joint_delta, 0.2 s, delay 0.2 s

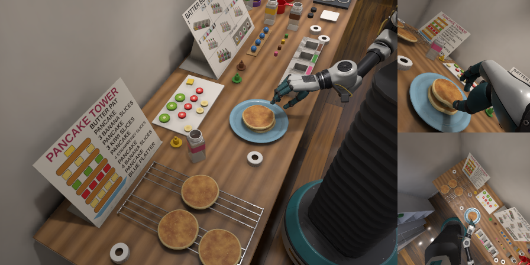R joints -47 16 123 -69 -36 92, 277 -327 959, 51 -27 -82, 71 -40 57, 35, tips 15 17 126, 22 79 128, 7 56 117, -10 40 66, -21 39 60. Torso joints 455. Base. Camera 902 197 1760, -31 -55 -77, -85 53 -4

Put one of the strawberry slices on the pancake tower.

R500500500500500500537t500471497i492527496m499488459r500500500l500500500 B500500500
